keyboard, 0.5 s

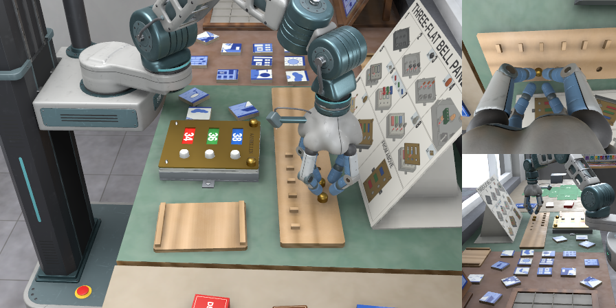R 155 669 817, 0 100 1, 75 0 66, 24, tips 0 -22 158, 22 0 157, 0 21 157, -22 0 157. Base. Camera 725, -2 59 80, 100 3 0

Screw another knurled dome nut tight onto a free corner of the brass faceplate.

> a2 f24 s1
